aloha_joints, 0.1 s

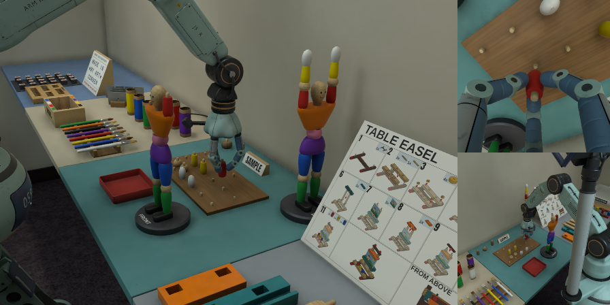R joints -11 47 88 -2 38 -35, 533 104 85, -1 0 -100, 67 74 -1, 17, tips 0 -15 147, 15 8 147, -15 9 146. Torso joints 287. Base. Camera 318 -963 593, 20 90 -40, 98 -20 2
[-0.186, 0.813, 1.544, -0.040, 0.671, -0.617, 0.12, 0.000, -0.015, 0.147, 0.015, 0.008, 0.147, -0.015, 0.009, 0.146, 0.287, 0.000, 0.000, 0.000]

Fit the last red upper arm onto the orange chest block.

[-0.184, 0.676, 1.628, -0.037, 0.728, -0.623, 0.02, 0.000, -0.009, 0.144, 0.007, 0.004, 0.143, -0.009, 0.005, 0.143, 0.287, 0.000, 0.000, 0.000]
